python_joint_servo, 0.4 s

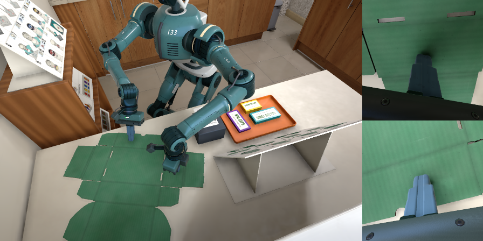R joints 86 -12 -90 59 -113 67 -137, 543 186 18, 40 25 -88, 54 -84 0, 0. L joints 104 59 -114 74 -79 80 -58, 515 434 15, 0 -1 -100, -95 -33 0, 0. Torso joints 238. Base. Camera 726 689 717, -44 -45 -78, -67 74 -4
right.servo_j([1.493, -0.214, -1.570, 1.033, -1.970, 1.175, -2.391])
right.gripper.move(0.000)
left.servo_j([1.815, 1.028, -1.990, 1.300, -1.385, 1.401, -1.009])
left.gripper.move(0.000)
torso.move(0.238)
base.move(0.000, 0.000, 0.000)

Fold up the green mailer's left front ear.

right.servo_j([1.487, -0.237, -1.579, 1.028, -1.977, 1.177, -2.366])
left.servo_j([1.824, 1.025, -2.030, 1.253, -1.366, 1.392, -1.018])
torso.move(0.237)
